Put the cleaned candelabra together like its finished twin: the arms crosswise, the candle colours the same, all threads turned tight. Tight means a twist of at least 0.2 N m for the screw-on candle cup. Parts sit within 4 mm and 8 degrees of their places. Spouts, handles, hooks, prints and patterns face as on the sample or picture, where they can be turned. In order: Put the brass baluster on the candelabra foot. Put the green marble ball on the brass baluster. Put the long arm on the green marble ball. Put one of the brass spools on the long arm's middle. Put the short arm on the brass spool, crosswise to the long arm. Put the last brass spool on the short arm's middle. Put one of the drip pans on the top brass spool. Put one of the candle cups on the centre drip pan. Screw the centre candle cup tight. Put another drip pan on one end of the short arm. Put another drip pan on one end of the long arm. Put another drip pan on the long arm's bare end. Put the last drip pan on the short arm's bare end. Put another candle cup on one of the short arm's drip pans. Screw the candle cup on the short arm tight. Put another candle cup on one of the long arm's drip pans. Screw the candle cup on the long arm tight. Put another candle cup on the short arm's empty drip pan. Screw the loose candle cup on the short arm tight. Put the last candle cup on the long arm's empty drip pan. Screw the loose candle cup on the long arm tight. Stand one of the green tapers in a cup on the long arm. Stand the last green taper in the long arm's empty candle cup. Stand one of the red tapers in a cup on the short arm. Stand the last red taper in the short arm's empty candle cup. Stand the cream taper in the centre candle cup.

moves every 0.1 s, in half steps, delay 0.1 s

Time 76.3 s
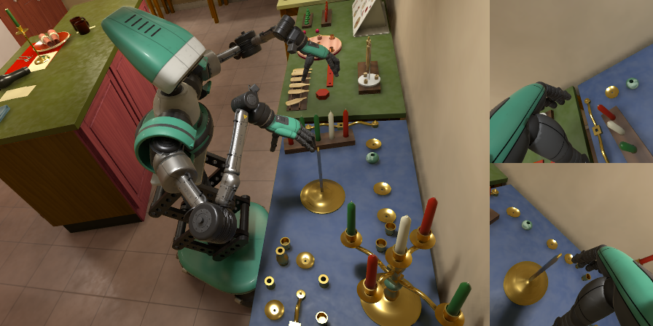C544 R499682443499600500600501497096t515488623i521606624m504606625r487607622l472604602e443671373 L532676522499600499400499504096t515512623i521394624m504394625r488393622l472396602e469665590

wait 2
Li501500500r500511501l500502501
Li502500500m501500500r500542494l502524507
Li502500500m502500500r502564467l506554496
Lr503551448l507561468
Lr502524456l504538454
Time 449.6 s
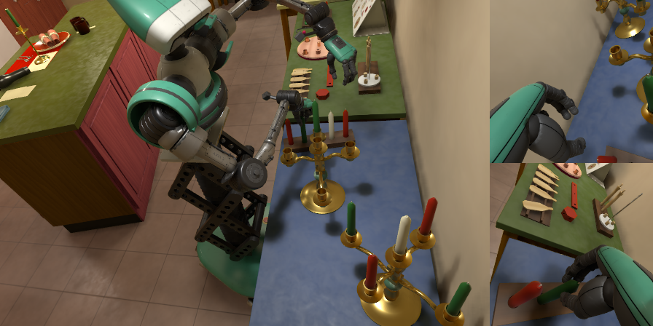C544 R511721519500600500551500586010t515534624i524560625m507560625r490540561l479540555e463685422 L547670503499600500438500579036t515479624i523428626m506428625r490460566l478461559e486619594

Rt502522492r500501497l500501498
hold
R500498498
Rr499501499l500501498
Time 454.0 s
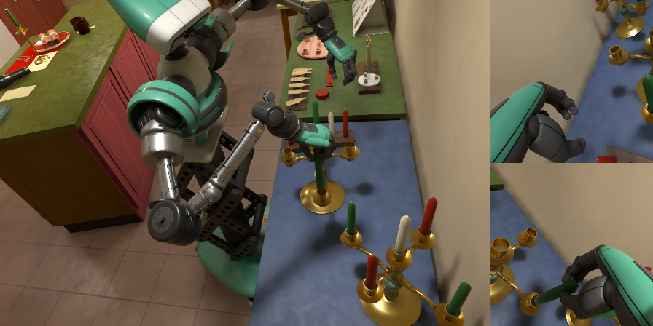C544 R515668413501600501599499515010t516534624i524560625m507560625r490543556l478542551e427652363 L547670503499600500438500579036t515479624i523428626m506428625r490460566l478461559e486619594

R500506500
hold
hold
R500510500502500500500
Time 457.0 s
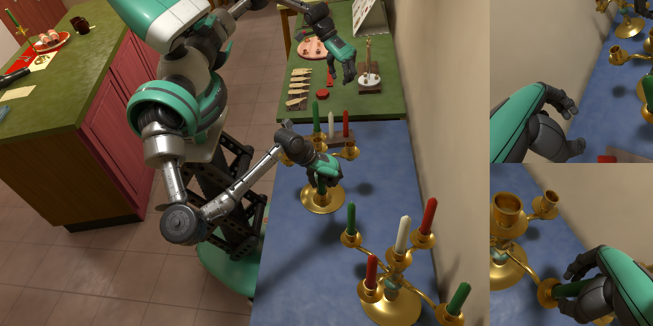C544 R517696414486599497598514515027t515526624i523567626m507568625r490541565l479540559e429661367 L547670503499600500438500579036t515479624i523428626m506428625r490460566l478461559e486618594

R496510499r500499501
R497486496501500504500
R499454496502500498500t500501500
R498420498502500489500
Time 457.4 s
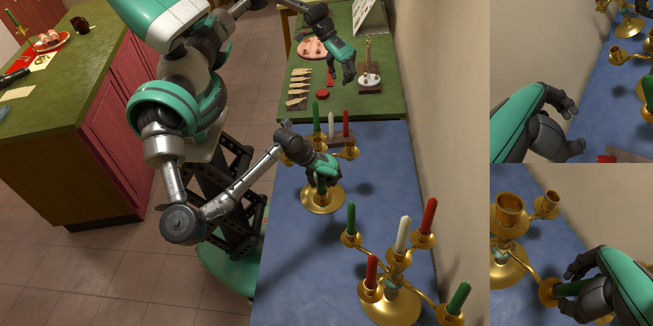C544 R516696414485599497598515515027t515525624i523567626m507568625r490540566l478539560e429661367 L547670503499600500438500579036t515479624i523428626m506428625r490460566l478461559e486619594

R494402501503500485500
R494402501505500485500
R496410501505500485500t500499500
R498422498504500487500
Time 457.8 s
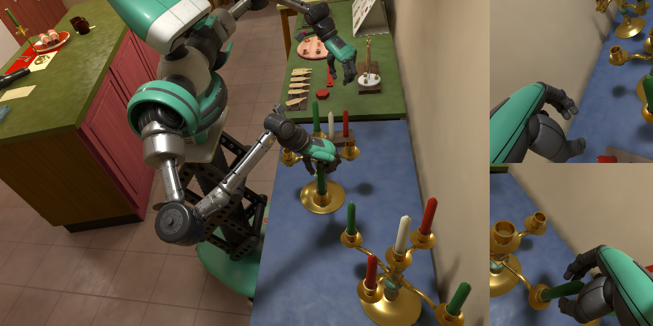C544 R516679414494600500599506515026t515526624i523567626m507568625r490540566l478539560e429656364 L547670503499600500438500579036t515479624i523428626m506428625r490460566l478461559e486619594

R500452498
R500480498
hold
hold
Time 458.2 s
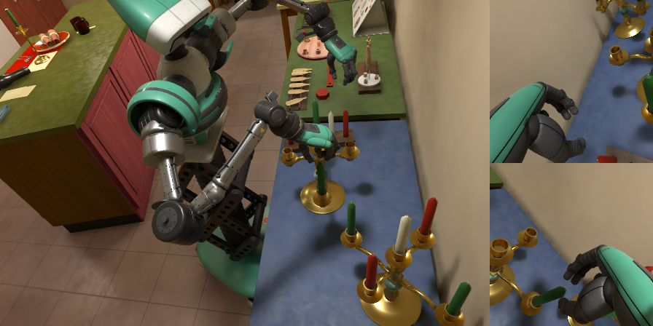C544 R516668414500600501599500515027t515525624i523567626m507568625r490540566l478539560e429653363 L547670503499600500438500579036t515479624i523428626m506428625r490460566l478461559e486619594

hold
R497472496t500496500i500505500m500504500 L506504511t500503500i500497500m500497500
R494450489 L510514521
R483452462 L514544530
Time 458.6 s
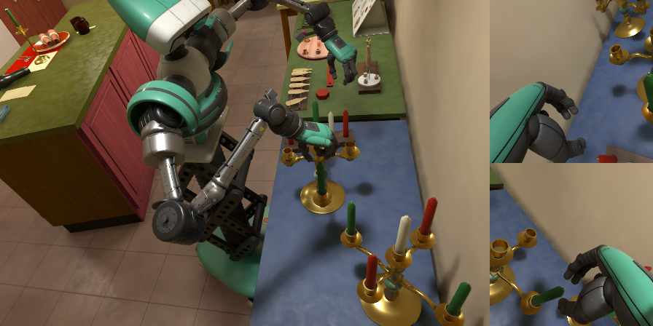C544 R516665413500600501599500515031t515524624i523570626m507570625r490540566l478539560e429653363 L548670504499600500438500579038t515480624i523427626m506427625r490460566l478461559e486619594

R470480438i500501500 L514570532
R468500435 L511570528
R474510448 L508552519
R480516459500498500500e437446491 L507542515
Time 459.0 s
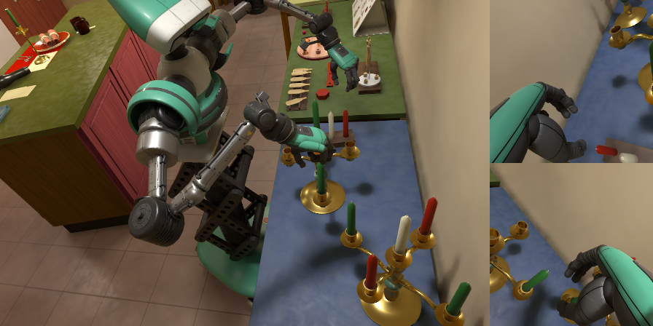C544 R510661403500600502599500515035t514522624i523572626m507572625r490540566l478539560e419645360 L550682509499600499438500579041t514482624i523425626m506425625r490460566l478461559e485623596

R483516464e453476498 L507542515
R483526464498498500500e467536508 L509554519
R482542457e473586519 L510574523502498498500
R482544459e478582522 L512586522
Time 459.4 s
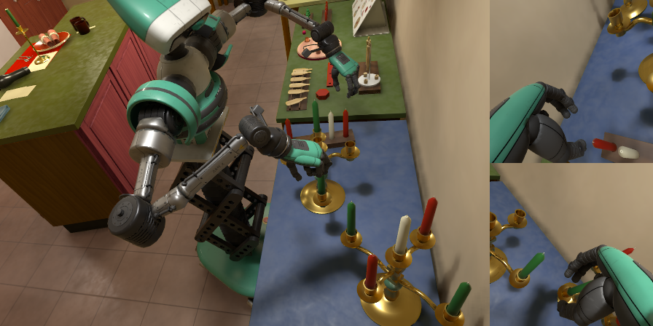C544 R507665395500600501599500515035t514522624i523572626m507572625r490540566l478539560e409641359 L552692513499600500438500579041t514482624i523425626m506425625r490460566l478461559e485625596

R489526475e486540513 L508584519
Re496508503 L506560513
L501532508
hold
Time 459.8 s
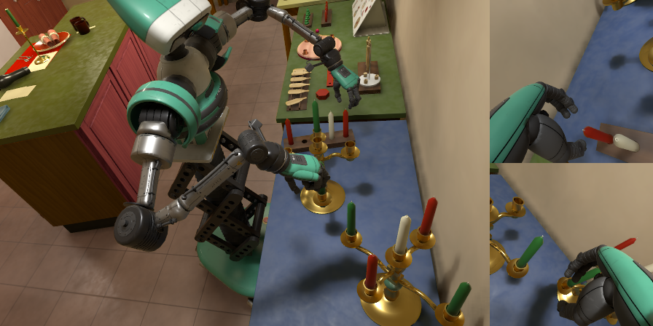C544 R505670390500600501599500515035t514522624i523572626m507572625r490540566l478539560e406652362 L554707516500600500438500578041t514482624i523425626m506425625r490460566l478461559e486630595

hold
hold
hold
hold
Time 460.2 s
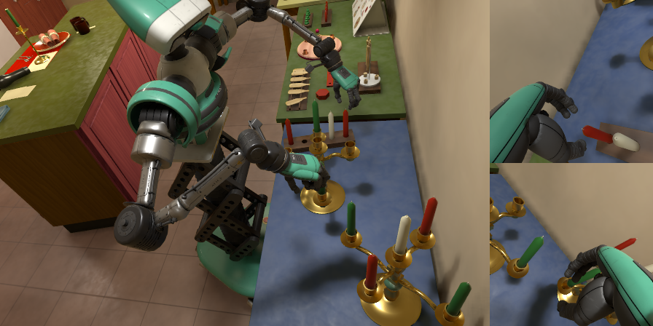C544 R505670390500600501599500515035t514522624i523572626m507572625r490540566l478539560e406652362 L553707516500600500438500578041t514482624i523425626m506425625r490460566l478461559e486630595

L502530500498500502500t501494500i500506500m500505500
L502560500e514512487
L500574500i500506500m500505500e519516482
L500562500t500496500i500506500m500505500
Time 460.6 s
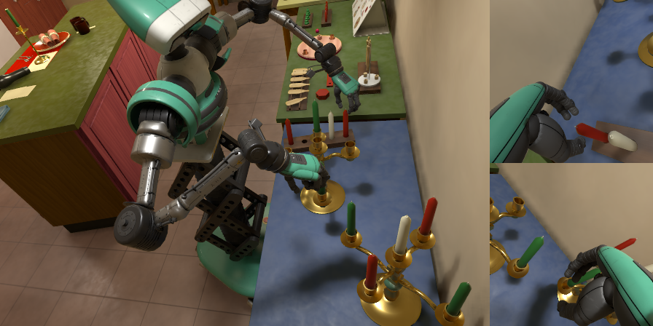C544 R505670390500600501599500515035t514522624i523572626m507572625r490540566l478539560e406652362 L553715516499600499438500578032t515477624i523430626m506429625r490460566l478461559e487632594

L498538500t500496500i500506500m500505500
L500514500i500506500m500505500
Lt500496500i500506500m500505500
Lt500496500i500506500m500505500
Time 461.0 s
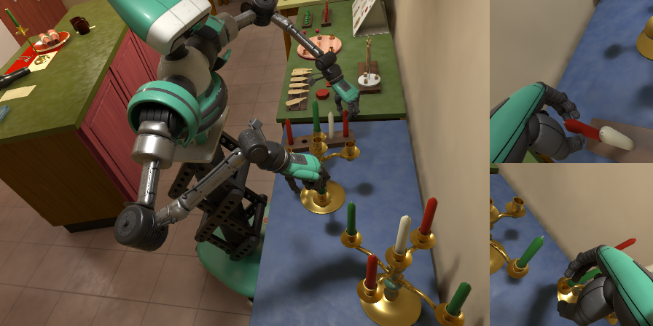C544 R505670390500600501599500515035t514522624i523572626m507572625r490540566l478539560e406652362 L554721516499600499438500578022t515473624i523437626m506435625r490460566l478461559e489634592

Lt500496500i500506500m500505500
Lt500496500i500506500m500506500
Lt500501500i500501499m500506500
Lm500506500
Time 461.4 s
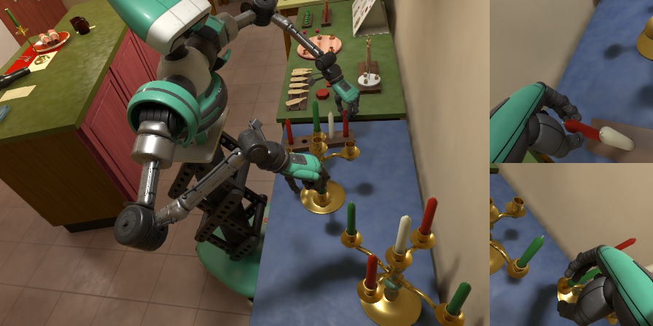C544 R505670390500600501599500515035t514522624i523572626m507572625r490540566l478539560e406652362 L554721516499600499438500578014t515471625i524442626m506442626r490460566l478461559e489634592

Lt500492498i499505498m500502498
Lt501482495i499510498m500504497r500500497l501500498
Li499509498
L500488500t502481495i498510497m499507497r500500497l501500497
